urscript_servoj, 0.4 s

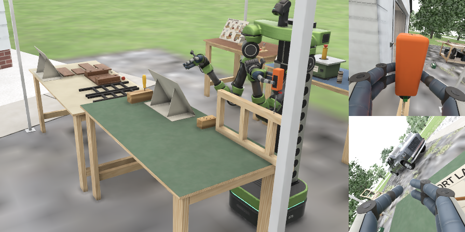R joints 41 8 136 99 -67 91, 534 -338 1168, 97 22 -6, 11 -69 -71, 12, tips 0 -15 146, 12 14 147, -12 14 147. L joints -4 34 128 -59 -85 111, 512 419 1243, -9 99 -12, 100 9 2, 35, tips 0 28 145, 12 -25 145, -12 -24 145. Torso joints 500. Base. Camera 1955 1692 1815, -51 -77 -38, -84 55 0
servoj([0.7191, 0.1469, 2.3721, 1.7363, -1.1665, 1.5840]) # right
rq_move(230) # right
set_thumb([0.000, -0.015, 0.146]) # right
set_index([0.012, 0.014, 0.147]) # right
set_middle([-0.012, 0.014, 0.147]) # right
servoj([-0.0697, 0.5919, 2.2386, -1.0317, -1.4842, 1.9323]) # left
rq_move(184) # left
set_thumb([0.000, 0.028, 0.145]) # left
set_index([0.012, -0.025, 0.145]) # left
set_middle([-0.012, -0.024, 0.145]) # left
set_torso([0.500])
set_base([0.000, 0.000, 0.0000])

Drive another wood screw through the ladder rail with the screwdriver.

servoj([0.7113, 0.1507, 2.3725, 1.7273, -1.1630, 1.5875]) # right
rq_move(229) # right
set_index([0.012, 0.015, 0.147]) # right
set_middle([-0.012, 0.015, 0.147]) # right
servoj([-0.0628, 0.5752, 2.2306, -1.0196, -1.4851, 1.9512]) # left
rq_move(214) # left
set_thumb([0.000, -0.010, 0.126]) # left
set_index([0.012, 0.004, 0.134]) # left
set_middle([-0.012, 0.003, 0.135]) # left
set_torso([0.499])
set_base([0.000, 0.000, 0.0001])
